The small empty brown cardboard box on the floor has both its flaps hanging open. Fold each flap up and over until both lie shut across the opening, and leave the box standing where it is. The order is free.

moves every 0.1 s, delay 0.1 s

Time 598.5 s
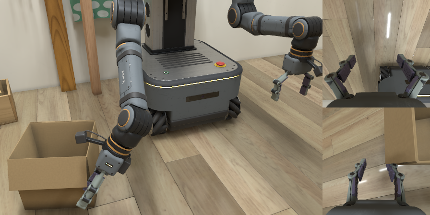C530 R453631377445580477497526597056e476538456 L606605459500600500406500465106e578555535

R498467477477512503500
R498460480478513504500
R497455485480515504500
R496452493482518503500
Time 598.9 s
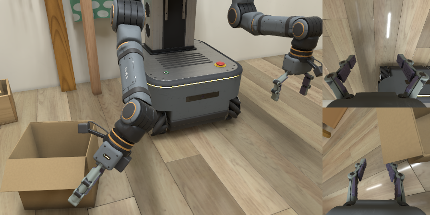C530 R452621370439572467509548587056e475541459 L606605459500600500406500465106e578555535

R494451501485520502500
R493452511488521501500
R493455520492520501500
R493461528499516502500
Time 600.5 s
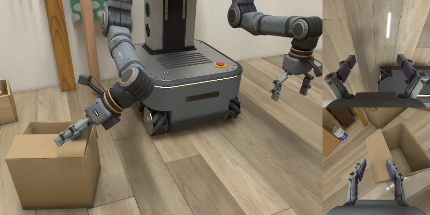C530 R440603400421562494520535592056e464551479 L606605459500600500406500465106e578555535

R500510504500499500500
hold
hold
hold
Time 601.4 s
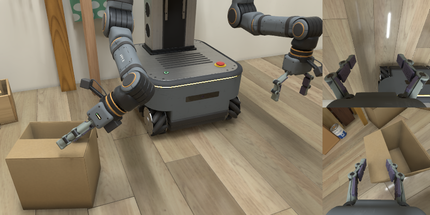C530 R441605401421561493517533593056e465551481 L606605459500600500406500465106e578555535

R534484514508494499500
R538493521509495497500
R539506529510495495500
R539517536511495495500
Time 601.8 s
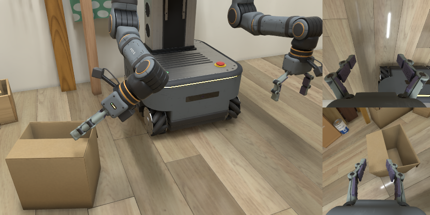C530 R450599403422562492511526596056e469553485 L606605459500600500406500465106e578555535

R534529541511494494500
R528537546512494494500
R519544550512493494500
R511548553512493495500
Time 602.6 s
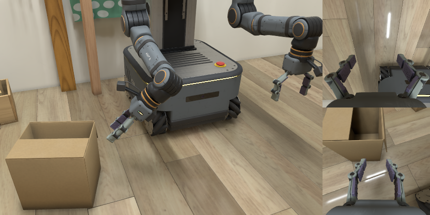C530 R463621432430571498499501600056e476556505 L606605459500600500406500465106e578555535

R485532537
R491518522504499499500
hold
hold
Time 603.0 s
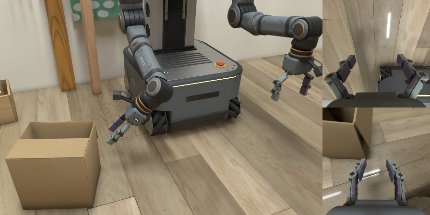C530 R459633445431573502495493600056e472555511 L606605459500600500406500465106e578555535

hold
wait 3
R500498499
hold
hold
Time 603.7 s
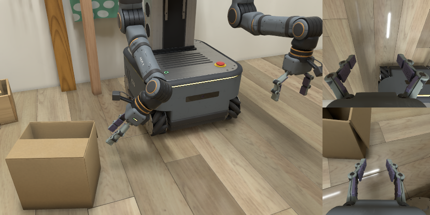C530 R458634445432573502495492600056e472555512 L606605459500600500406500465106e578555535

hold
R491498500
R481498500500499500500
R474498500
R473499501
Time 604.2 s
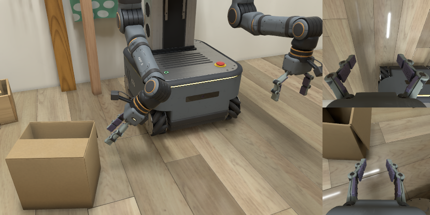C530 R457633445432573502495492600056e470555512 L606605459500600500406500465106e578555535

R478499502
R484498504501499500500
R490496509506495500500
R493492513510491501500
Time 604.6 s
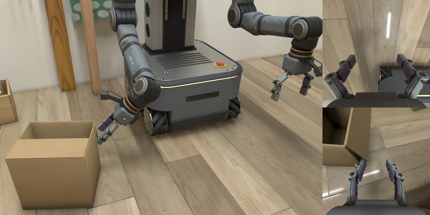C530 R449633446432573502494492600056e464555513 L606605459500600500406500465106e578555535

R495487519515488502500
R495482524518487502500
R495475527520486502500
R495468527521486502500
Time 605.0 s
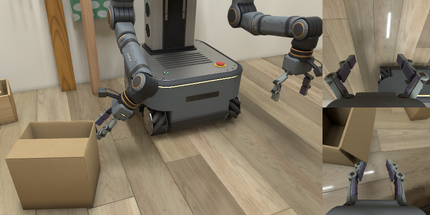C530 R447630450431572504484479596056e462554517 L606605459500600500406500465106e578555535

R495461523521485502500
R495455517521485502500
R495451508519484501500
R495449500518484500500
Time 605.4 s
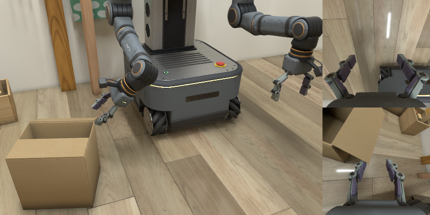C530 R446619458429569508469458585056e460551524 L606605459500600500406500465106e578555535

R495450490514483499500
R495453481510484498500
R496460471504486498500
R496466465498489499500
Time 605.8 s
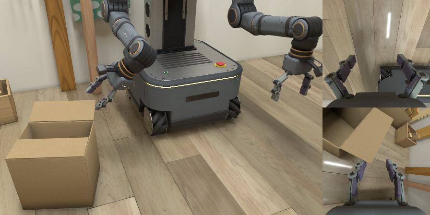C530 R444604457428569507455445570056e455550526 L606605459500600500406500465106e578555535

R493469463492494502500
R488472464488497504500
R484482460486499505500
R483495456486499505500
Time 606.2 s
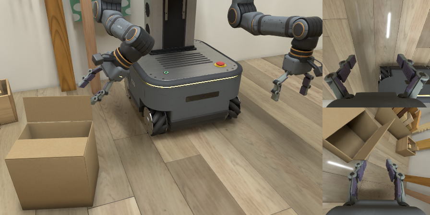C530 R443594446428569497448448568056e449550520 L606605459500600500406500465106e578555535

R483510455488498504500
R485520459490498503500
R489526467493498501500
R493528475495499499500
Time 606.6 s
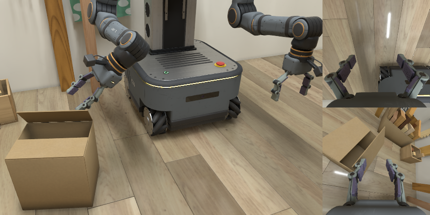C530 R437595432425564488450455574056e446550512 L606605459500600500406500465106e578555535

R497525484
R500520491
R501514496
R501510498
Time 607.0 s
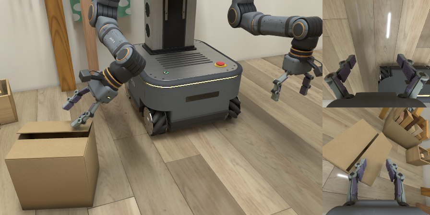C530 R435603425425564485449459575056e448551508 L606605459500600500406500465106e578555535

hold
hold
R500501500
hold
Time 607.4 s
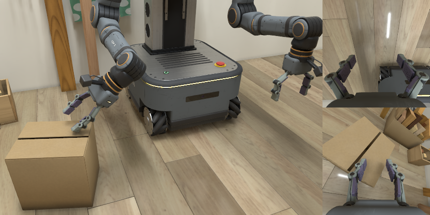C530 R436605425425564484449459576056e449552508 L606605459500600500406500465106e578555535

hold
R504489501
R509477501500500500540
R515462501499500500540
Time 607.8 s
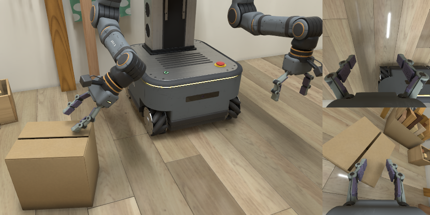C530 R436605425425564484449459575056e449552508 L606605459500600500406500465106e578555535

R518452502499500500540
R520447502500500500540
R520446502500501500533
R519452501500500501500
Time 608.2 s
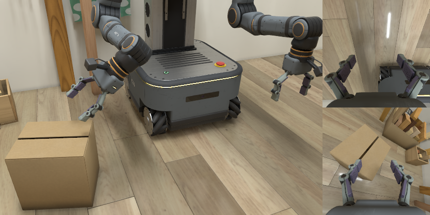C530 R441593425426565483448460576086e450552509 L606605459500600500406500465106e578555535

R515459501
R510473501
hold
hold
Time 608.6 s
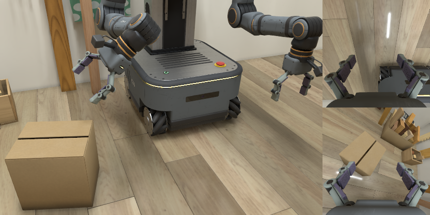C530 R446579425425564483448460575106e454553508 L606605459500600500406500465106e578555535

hold
hold
hold
hold
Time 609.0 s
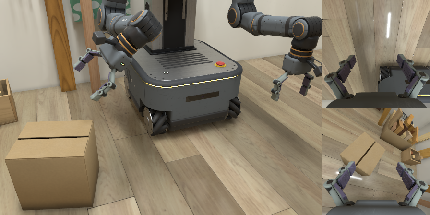C530 R447578426425564483448460576106e455553508 L606605459500600500406500465106e578555535

hold
hold
hold
hold
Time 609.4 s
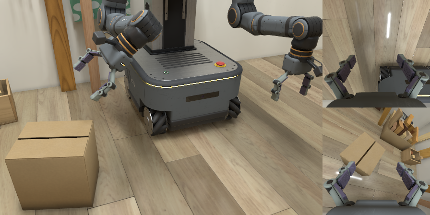C530 R447578425425564483448460576106e455553508 L606605459500600500406500465106e578555535

hold
hold
hold
hold
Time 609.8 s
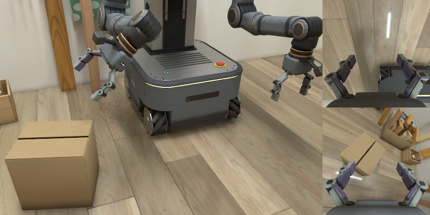C530 R447578425425564483448460576106e455553508 L606605459500600500406500465106e578555535

done
